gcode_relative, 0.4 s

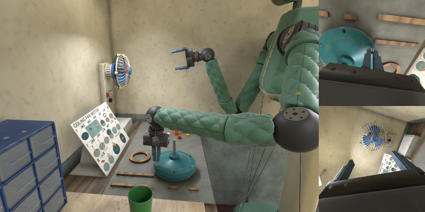R 701 1 1346, 98 11 -17, -10 -42 -90, 110. L 659 519 925, 0 -1 -100, 100 8 0, 8. Base. Camera 401 1270 1403, 30 -92 -27, -95 -31 0

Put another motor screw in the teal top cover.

T2 G91 G1 X0.5 Y0.1 Z-3.3 A0.0 B0.0 C0.0 S0.1
